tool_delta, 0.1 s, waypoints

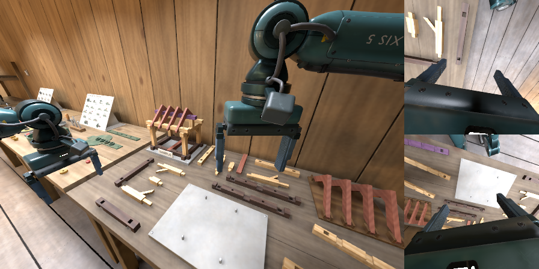R 95 166 218, 0 100 0, -100 0 -1, 110. L -366 295 295, 1 100 0, -48 0 -87, 110. Base. Head -1 25. Camera 477, 0 42 91, 100 0 0

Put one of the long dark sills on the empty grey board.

R501500500500500500500 L500501500500500500500 B520495514
